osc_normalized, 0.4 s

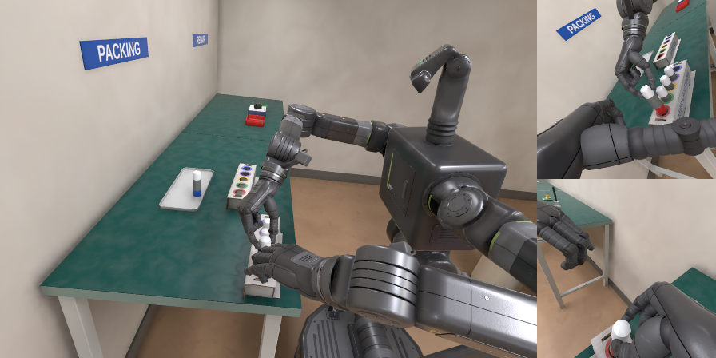R 465 206 942, -27 38 -88, 84 54 -2, 13, tips 16 25 124, 16 62 126, 7 45 63, -10 43 56, -22 42 51. L 421 360 966, 15 -19 -97, -63 73 -24, 76, tips 116 9 52, 23 -81 105, 4 -84 112, -13 -79 106, -32 -103 103. Base. Camera 479 712 1366, -2 -89 -46, -99 -3 10

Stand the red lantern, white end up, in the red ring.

[-0.001, -0.002, -0.138, 0.000, 0.000, 0.000, 1.00, 0.000, 0.000, 0.000, 0.000, 0.000, 0.000, 0.000, 0.000, 0.000, 0.000, 0.000, 0.000, 0.000, 0.000, 0.000, 0.000, 0.000, 0.000, 0.000, 0.000, 0.000, -0.60, 0.000, 0.000, 0.000, 0.000, 0.000, 0.000, 0.000, 0.000, 0.000, 0.000, 0.000, 0.000, 0.000, 0.000, 0.000, 0.000, 0.000, 0.000]
